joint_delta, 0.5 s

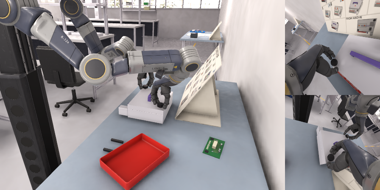R joints 6 57 -31 39 60 -106 -110, 529 -89 88, 0 0 -100, -63 78 0, 37, tips 15 21 124, 24 72 125, 6 73 125, -10 41 63, -22 40 56. L joints 17 28 -64 98 -13 -110 84, 454 110 88, 0 0 -100, -71 -71 0, 37, tips 15 -20 124, 24 -72 125, 6 -73 125, -10 -41 63, -22 -40 57. Torso joints 681. Base. Camera 501 -794 447, -6 91 -42, 100 7 1

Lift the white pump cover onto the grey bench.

R600427527684491446618501t500500500i500500500m500500500r500499503l500500503 L493545500539546487438492t500495500i500503501m500502501r500500503l501501503 B500500500
